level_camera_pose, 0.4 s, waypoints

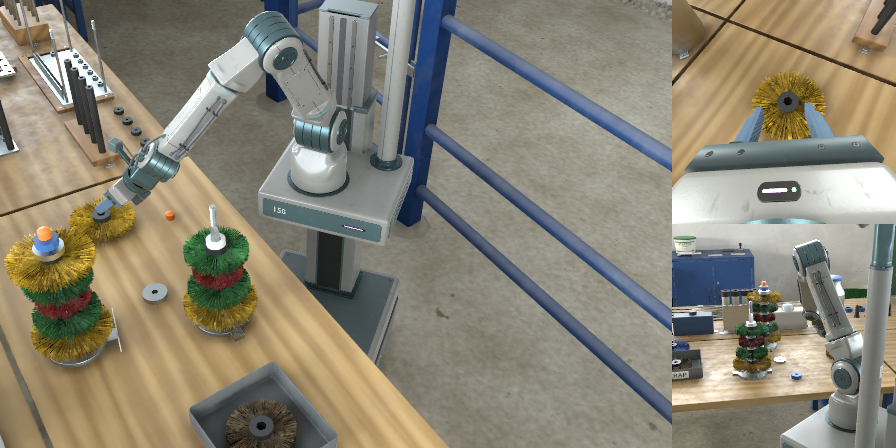R -477 1046 1277, -64 71 28, 39 -1 92, 59. Base. Camera 1944, 3 65 76, 100 -5 0
R381761569436571528539499592059 B500500500

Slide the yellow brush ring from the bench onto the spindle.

R372772575436571529540499592059
